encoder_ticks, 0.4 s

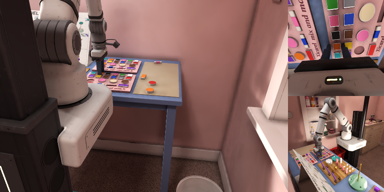R joints -8 39 119 0 23 -87, 510 63 804, -1 0 -100, -100 -8 1, 35. Torso joints 500. Base. Camera -483 -346 1229, 87 16 -47, 20 -98 2
1958,2494,3399,2052,2305,1060,35,500,0,0,2048

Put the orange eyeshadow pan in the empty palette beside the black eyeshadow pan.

1958,2494,3401,2052,2304,1060,28,500,0,0,2048
